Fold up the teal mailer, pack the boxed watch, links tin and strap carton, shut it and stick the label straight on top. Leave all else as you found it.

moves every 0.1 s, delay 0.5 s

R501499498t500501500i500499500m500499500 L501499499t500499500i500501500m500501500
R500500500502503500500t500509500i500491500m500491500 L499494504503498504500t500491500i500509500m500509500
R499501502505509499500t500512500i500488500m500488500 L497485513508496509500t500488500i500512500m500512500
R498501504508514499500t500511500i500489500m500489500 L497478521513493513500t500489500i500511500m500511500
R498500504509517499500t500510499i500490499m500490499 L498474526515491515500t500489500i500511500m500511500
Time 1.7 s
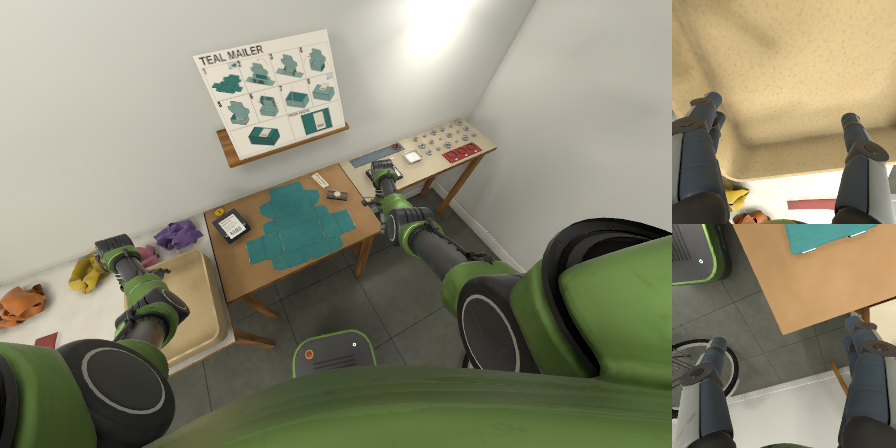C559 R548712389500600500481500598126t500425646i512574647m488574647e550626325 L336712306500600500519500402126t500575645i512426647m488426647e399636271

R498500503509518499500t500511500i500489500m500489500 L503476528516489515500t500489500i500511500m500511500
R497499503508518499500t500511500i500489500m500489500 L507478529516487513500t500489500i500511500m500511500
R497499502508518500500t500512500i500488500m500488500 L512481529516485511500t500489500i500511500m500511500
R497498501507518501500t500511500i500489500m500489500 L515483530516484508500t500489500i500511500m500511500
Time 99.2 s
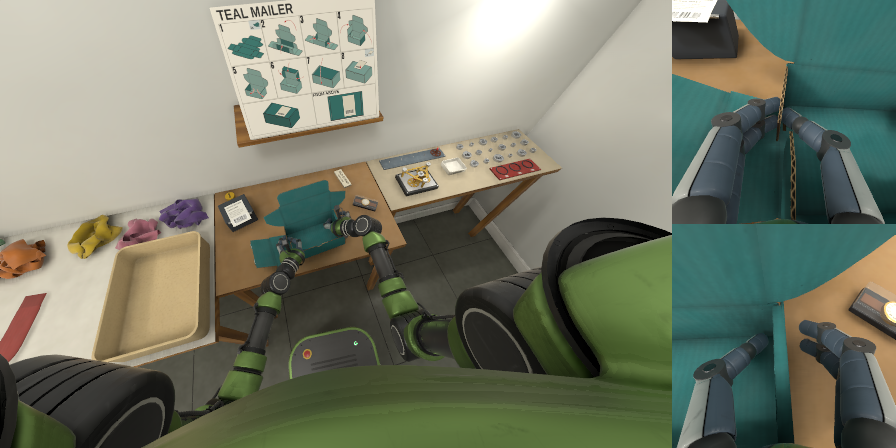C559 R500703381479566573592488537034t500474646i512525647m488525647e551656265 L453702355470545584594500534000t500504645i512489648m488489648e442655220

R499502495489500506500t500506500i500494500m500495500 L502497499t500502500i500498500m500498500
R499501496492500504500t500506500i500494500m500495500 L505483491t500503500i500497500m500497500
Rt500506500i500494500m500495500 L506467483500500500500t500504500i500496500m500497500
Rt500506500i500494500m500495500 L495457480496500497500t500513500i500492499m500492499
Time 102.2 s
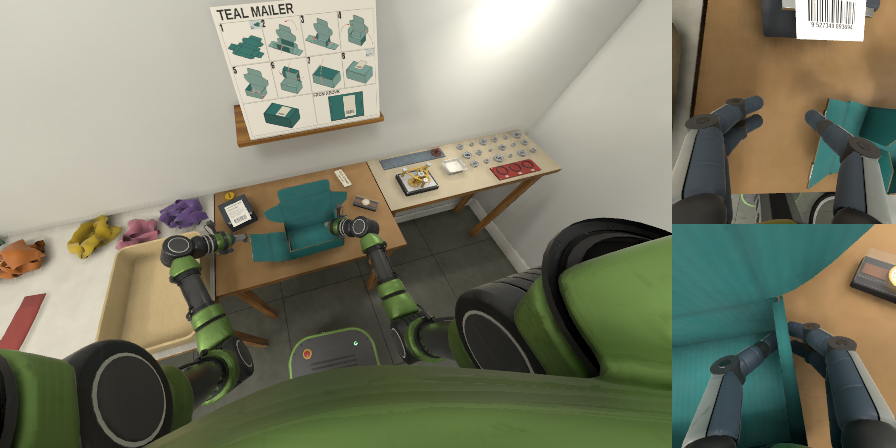C559 R500704379485573566598500522004t500490645i512510647m488511646e551656263 L405695347505591540589478539046t500532645i512469647m488469647e437655247

L513501469500491501500
L515503470500491501500
L514503484
L512504497
R500500500 L511504503
L509501503501501498500
Rt500519490m500483492 L507496501502501497500
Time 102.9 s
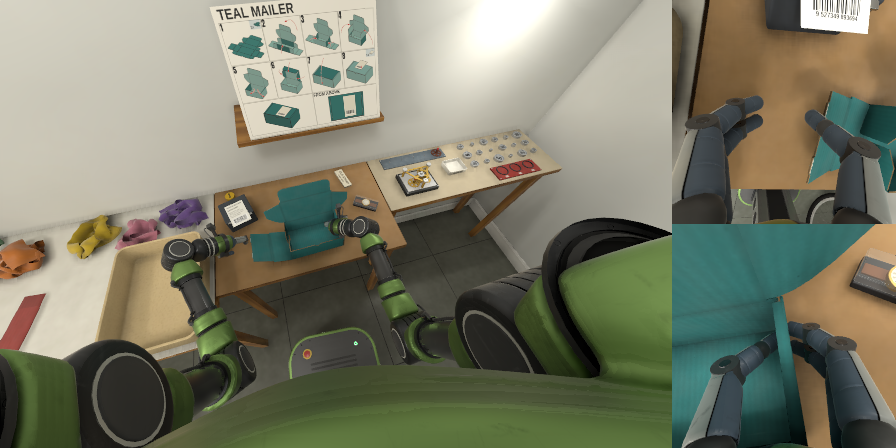C559 R501704379486573566598500522004t500490645i512510647m488511646e551656263 L408696340502592540587479545046t500532645i512469647m488469647e443656239

L507491501503502495500
L509486502504503493500t500505501
L514480504507505489500
L520475507510507485500t500506501
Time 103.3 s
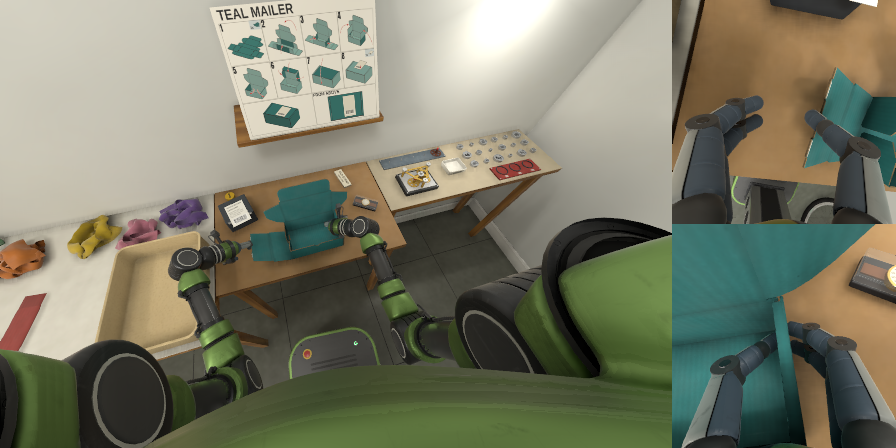C559 R500704379486573567598500521004t500490645i512510647m488512646e551656263 L411697339500592540586479547043t500530645i512469647m488469647e444656237

L527474510511508483500t500506501
L532475512512508482500
L536478513512508482500t500503501
L538482513511508483500
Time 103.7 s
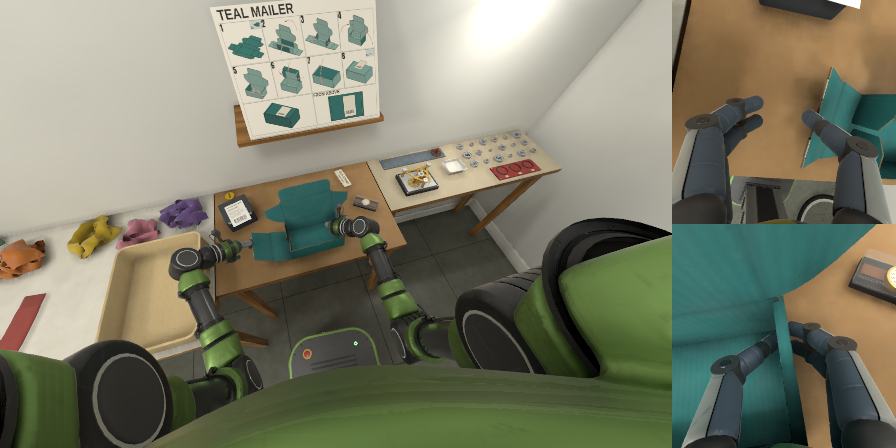C559 R501704379486573567598500521004t500491645i512510647m488512646e551656263 L414694340507590544585472544043t500529645i512469647m488469647e444656237

L540488513510507485500t500501500
L541494513508505489500
L542500513504503498500t500499500
L541504512501502506500t500499500
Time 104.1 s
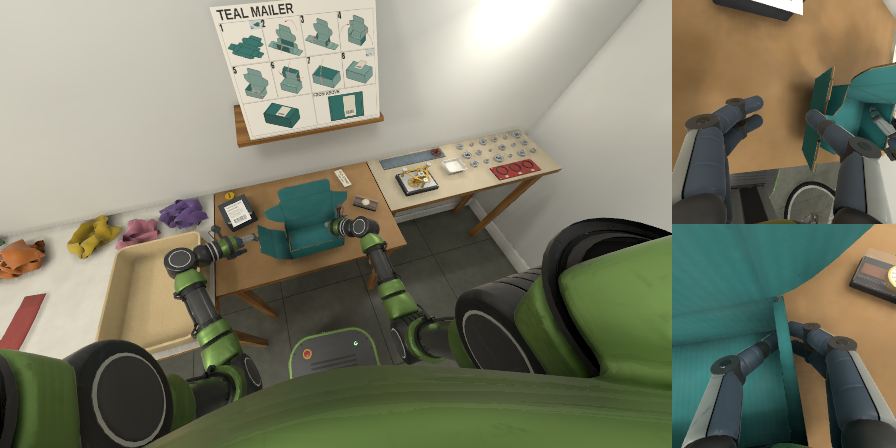C559 R500704379486573567598500522004t500490645i512510647m488512646e551656263 L422686343525582552582454534048t500534646i512469647m488469647e443656238

L537507512499500514500
L532509511498499518500t500499500
L528512510499498520500t500499499
L525515510499497520500
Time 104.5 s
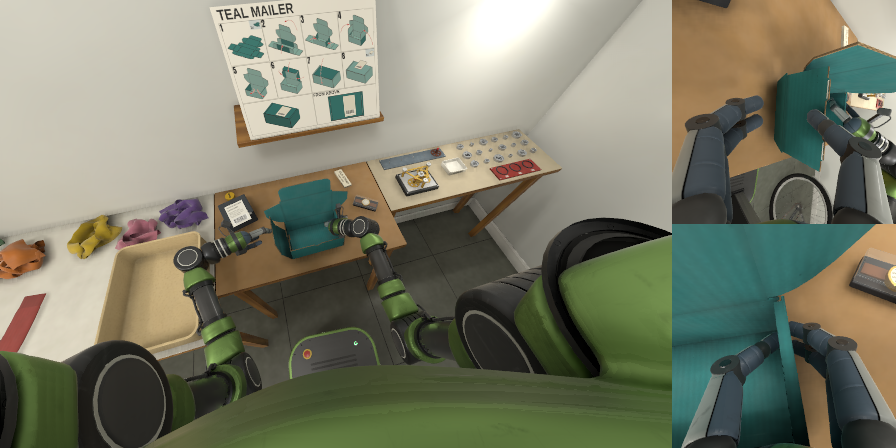C559 R500704379485573566598500522004t500490645i512510647m488512646e551656263 L437681349544568558574436520048t500534646i512469647m488469647e444656238

L521520510500497520500
L515523511500497520500
L509524511502497520500
L505524511503496521500
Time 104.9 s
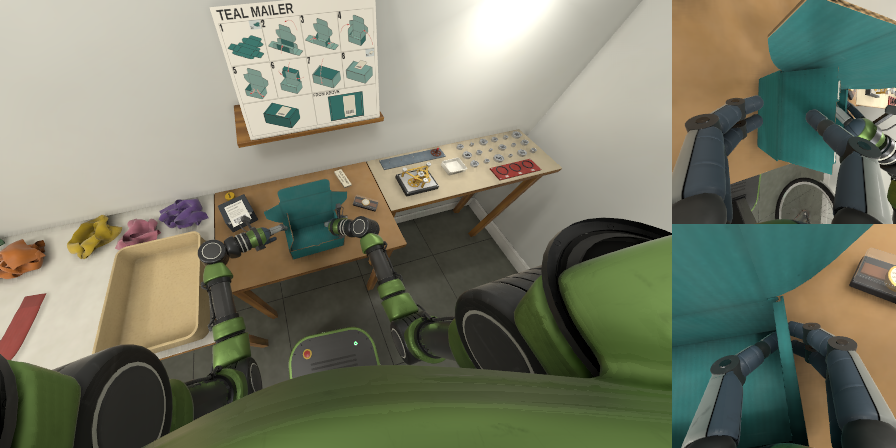C559 R500704379486573567598500522004t500490645i512510647m488512646e551656263 L449684353533575557583448521047t500533646i512469647m488469647e445656236

Rt500518491i500482491m500482491 L501523511504496521500t500500501
L499521511505496520500
L497518510505495519500
L497515508504494517500t500499500
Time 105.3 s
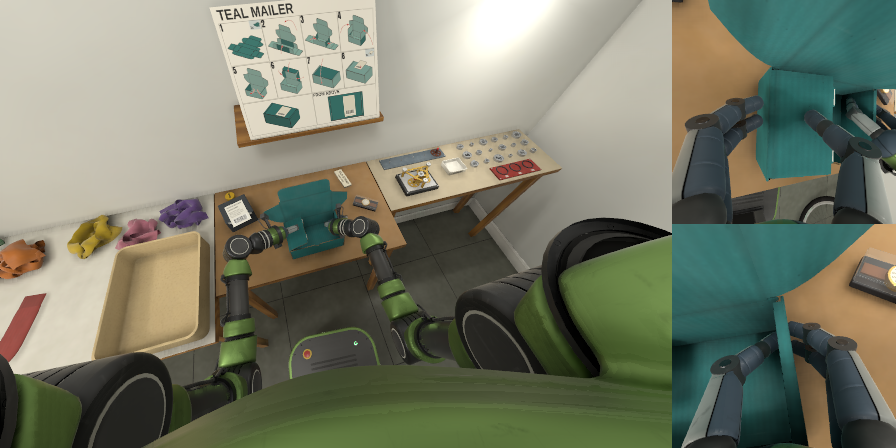C559 R500704379486573567598500522004t500490645i512510647m488512646e551656263 L455690357515580558591466524046t500532645i512469647m488469647e445656235

L497510505503495512500
hold
Lt500499500
hold
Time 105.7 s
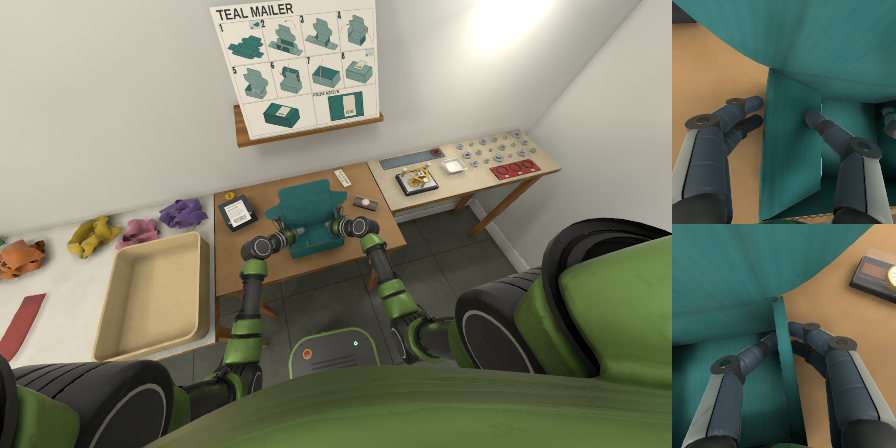C559 R500704379485573566598500522004t500490645i512510647m488511646e551656263 L455699361490578561596491527047t500533646i512469647m488469647e445656236

Lt500498500
hold
L500501503499501503500t500499500i500505500m500505500
L500503508499504508500t500501500
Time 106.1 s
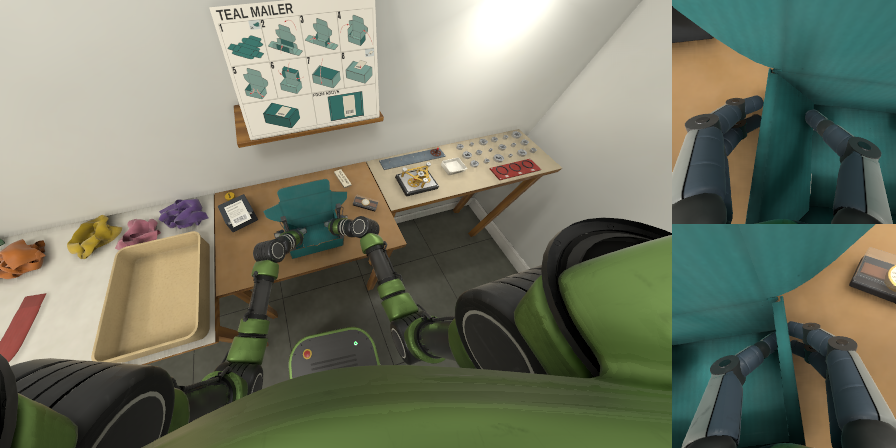C559 R500704379485573566598500522004t500490645i512510647m488511646e551656263 L454702363477574563595502532046t500533646i512469647m488469647e445656236

L500506510498504511500i500505500m500505500
L498509507498503509500i500505500m500505500
L497508503i500501500m500505500
L497508499m500505500
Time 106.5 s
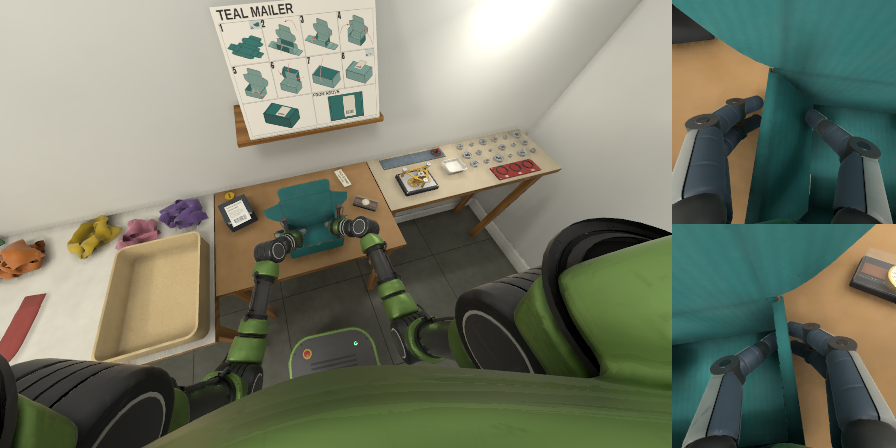C559 R500704379485573566598500522004t500490645i512510647m488511646e551656263 L454702363477574563595502532046t500532646i512469647m488469647e445656236

L496505498t500489498i500509498m500507498
L496502498501500498500t500477493i500517494m500514495
L496500498502500495500t500470488i500523491m500520492
L497498498503500492500t500478491m500518493
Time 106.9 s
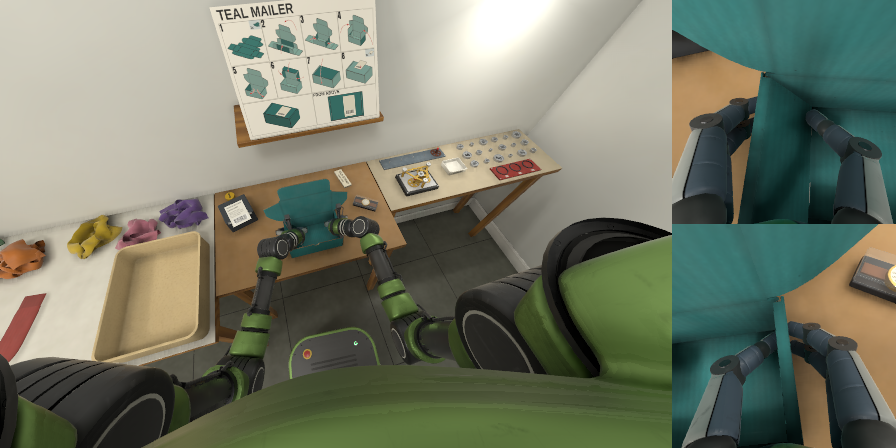C559 R500704379485573567598500521004t500490645i512510647m488511646e551656263 L453704366472573563595512529043t500533645i512473647m488474647e445656240

L497497498503500490500t500481493i500522493m500520493
L497497498503500489500
L497496499503500490500t500485495i500519494m500518494
L498497499503501492500t500487495i500517494m500517494
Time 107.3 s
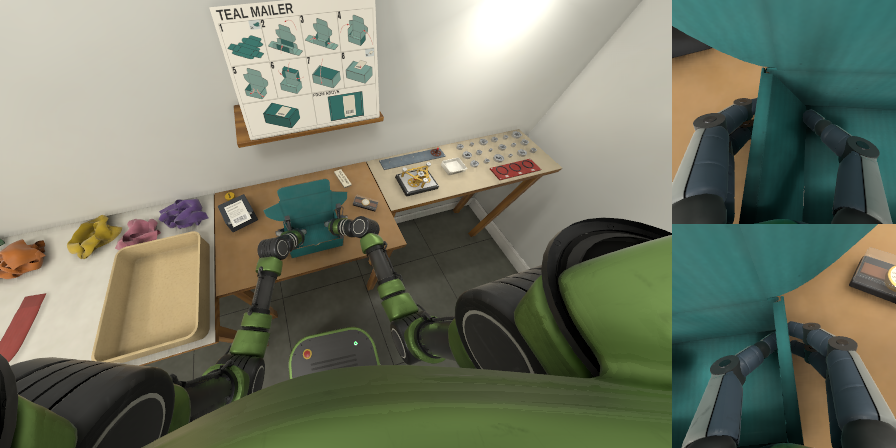C559 R500704379485573567598500521004t500490645i512510647m488511646e551656263 L452706366472573563595513528029t500526644i512479646m488480645e445656240

L499497499t500487495i500517494m500518494
L499498499t500485494m500518493
Lt500483493i500516493m500518492
Lt500482492i500517492m500518491
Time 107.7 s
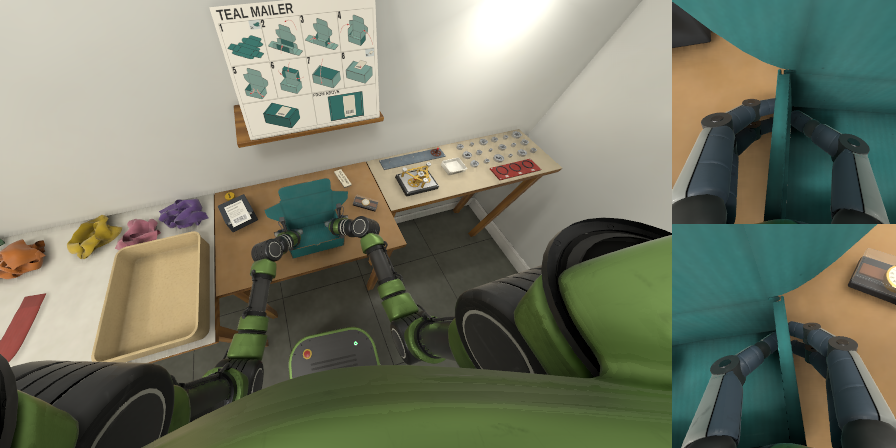C559 R501704379486573567598500521004t500491645i512511647m488512646e551656263 L451706365479573565596502529006t500512640i512489643m488489643e445656238

Lm500519491
hold
hold
L500499500502500505500t500486494i500513494m500514494
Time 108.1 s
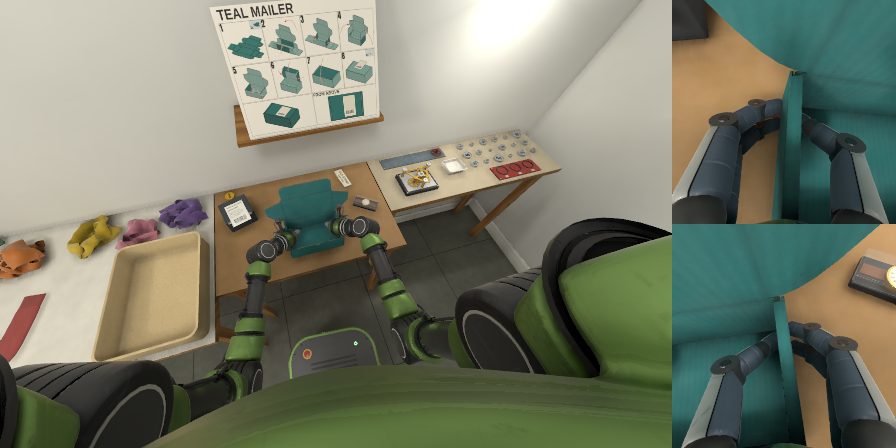C559 R501704379486573567598500521004t500491645i512511647m488512646e551656263 L450705365484573566596495528004t500513642i512492644m488491644e445656237

L500499500503500510500t500490496i500511495m500511495
L499499501504500515500t500492498i500509497m500509497
L499499501504500515500t500494499i500508497
L499504500503500511500t500499500i500504498m500505498
L499509500502500506500t500499500i500504498m500503499
L499514499t500499500m500502499
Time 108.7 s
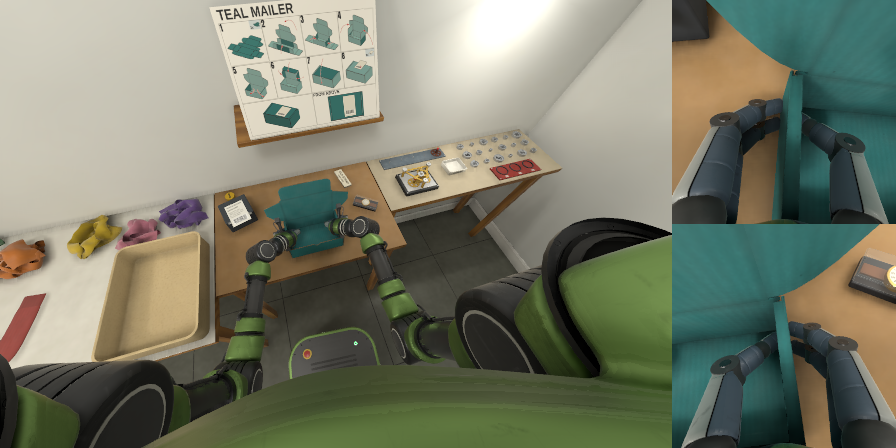C559 R500704379486573567598500521004t500490645i512511647m488512646e551656263 L449705365483573567596496528004t500513642i512492644m488491644e445656237

L499518499t500497499
L499520499t500495498m500503499
L499522499t500494498
hold
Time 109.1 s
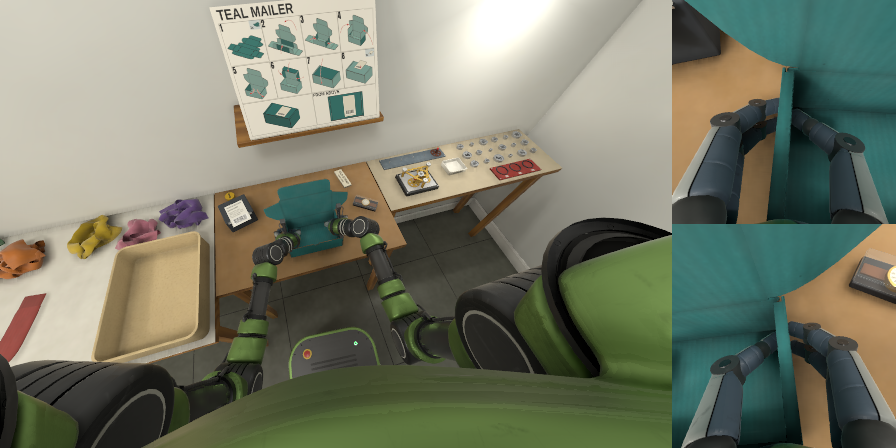C559 R500704379485573567598500521004t500490645i512510647m488511646e551656263 L449705366473567569595510528005t500514643i512491645m488493645e445656236

L498521499t500494498i500506498m500504499
hold
hold
hold
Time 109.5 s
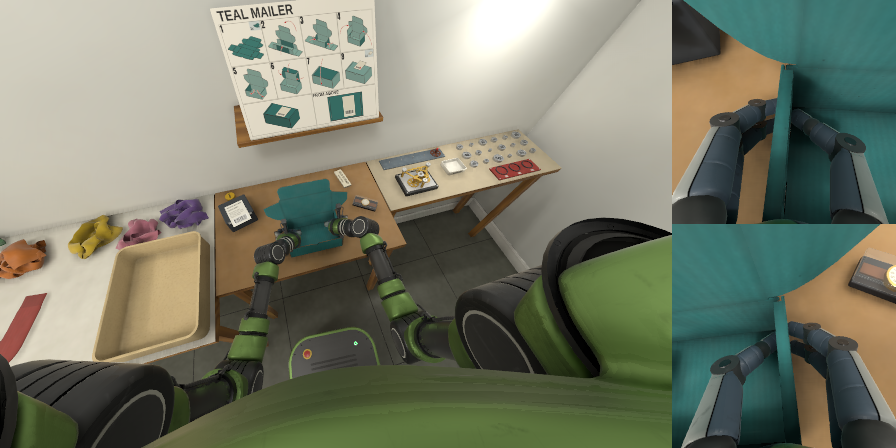C559 R500704380485573567598500521004t500490645i512510647m488511646e550656265 L449707367472567568595512528006t500515643i512491645m488492645e444656239

Lt500496499i500505499m500504500
Lt500499500i500502500m500501500
Lt500501500i500499500m500499500
Lt500502500i500498499m500498500
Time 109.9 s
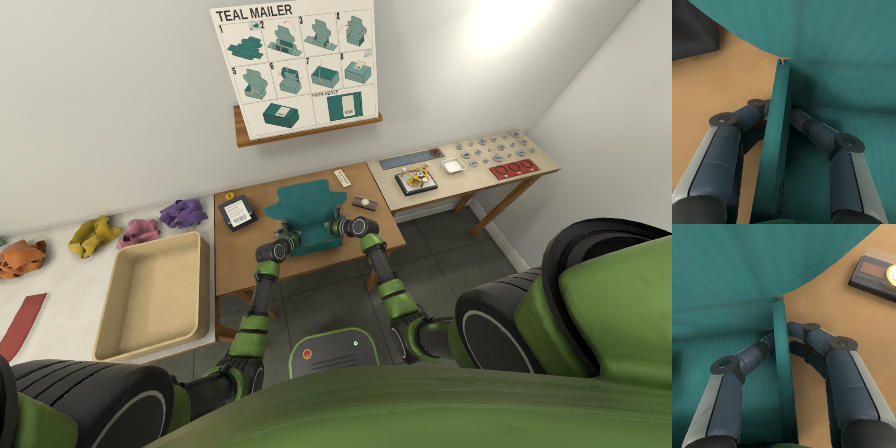C558 R500704379485573567598500522004t500490645i512510646m488510645e550656265 L448708367469568567595513530005t500513643i512491645m488492644e444656240

Lt500503500i500497500m500496501
Lt500504500i500496500m500495501
Lt500511501i500488500m500484503
Lt500514502i500488501m500480504
